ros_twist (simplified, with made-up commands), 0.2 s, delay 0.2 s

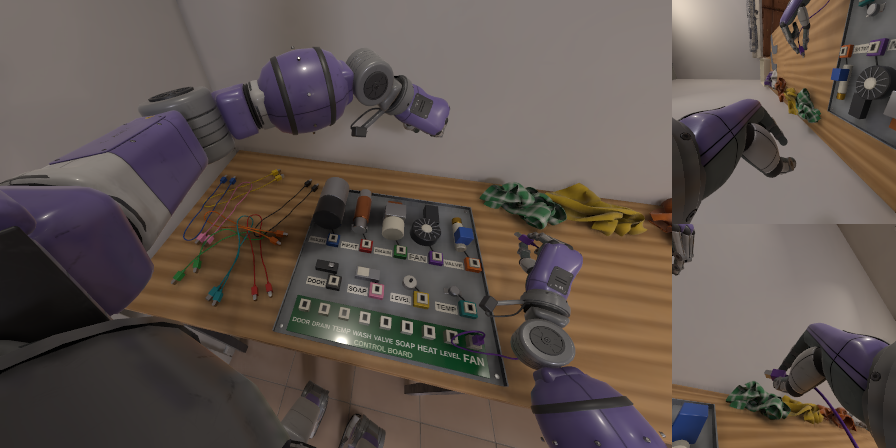R 534 -213 993, 88 9 -47, 48 -16 86, 3, tips 15 33 124, 16 57 126, 7 45 63, -10 43 56. L 635 83 1122, 76 0 -65, 0 100 0, 12, tips 15 -27 124, 15 -66 125, 7 -44 75, -10 -41 66. Base. Head 28 52. Camera 96 35 1406, 54 29 -79, 47 -88 0

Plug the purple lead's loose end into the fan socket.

right_twist: {linear: {x: -0.023, y: 0.079, z: 0.003}, angular: {x: -0.94, y: -0.18, z: 0.64}}
right_gripper: {position: 0.000}
right_thumb: {thumb_x: 0.000, thumb_y: 0.000, thumb_z: 0.000}
right_index: {index_x: 0.000, index_y: 0.000, index_z: 0.000}
right_middle: {middle_x: 0.000, middle_y: 0.000, middle_z: 0.000}
right_ring: {ring_x: 0.000, ring_y: 0.000, ring_z: 0.000}
left_twist: {linear: {x: 0.000, y: 0.000, z: 0.000}, angular: {x: 0.00, y: 0.00, z: 0.00}}
left_gripper: {position: 0.012}
left_thumb: {thumb_x: 0.000, thumb_y: 0.000, thumb_z: 0.000}
left_index: {index_x: 0.000, index_y: 0.000, index_z: 0.000}
left_middle: {middle_x: 0.000, middle_y: 0.000, middle_z: 0.000}
left_ring: {ring_x: 0.000, ring_y: 0.000, ring_z: 0.000}
cmd_vel: {linear: {x: 0.000, y: 0.000}, angular: {z: 0.00}}
head: {pan: 0.00, tilt: 0.00}
